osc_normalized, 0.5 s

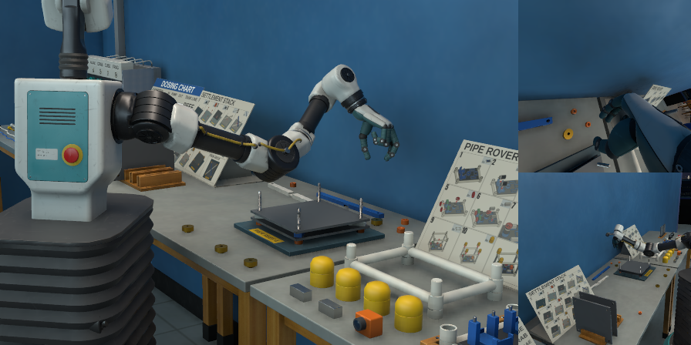R 423 -689 195, -12 0 -99, -5 -100 1, 35, tips 15 22 124, 24 72 125, 6 72 125, -10 40 66, -21 39 60. Base. Camera -1653 -687 615, 96 15 -22, 15 -99 0

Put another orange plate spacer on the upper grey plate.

[0.001, 0.001, 0.000, 0.000, 0.000, 0.000, 0.27, 0.000, 0.000, 0.000, 0.000, 0.000, 0.000, 0.000, 0.000, 0.000, 0.000, 0.000, 0.000, 0.000, 0.000, 0.000, -0.019, -0.049, 0.021]
